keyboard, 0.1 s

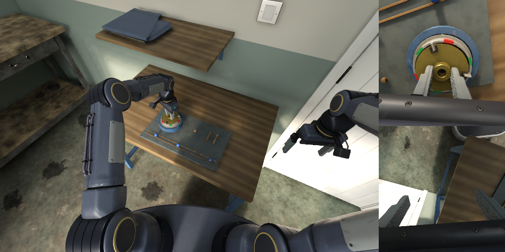R 392 523 284, 0 100 0, -100 0 10, 110. L -104 708 601, 2 100 0, -65 1 76, 29. Base. Camera 784, 0 80 60, 100 0 0

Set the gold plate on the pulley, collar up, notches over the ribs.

L> z15
